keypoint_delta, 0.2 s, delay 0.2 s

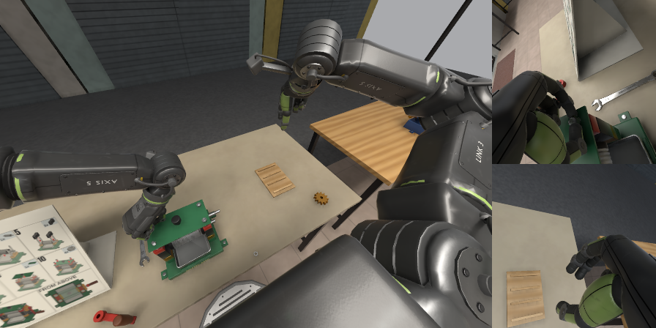R 111 267 422, -1 100 1, 12 0 99, 38, tips 15 21 124, 23 74 125, 6 73 125, -10 40 66, -21 39 59. L -269 468 187, -1 100 0, 82 1 58, 1, tips 18 -34 106, 20 -57 108, 6 -44 63, -10 -41 57, -22 -42 51. Base. Head -28 47. Camera 1422, 0 73 68, 100 0 0

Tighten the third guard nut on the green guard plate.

R499500500501499505500500496t500500500i500500500m500501500r500500500l500500500 L496500501499501482502501518t501492497i501509496m500500500r500498499l501501500 B500500500
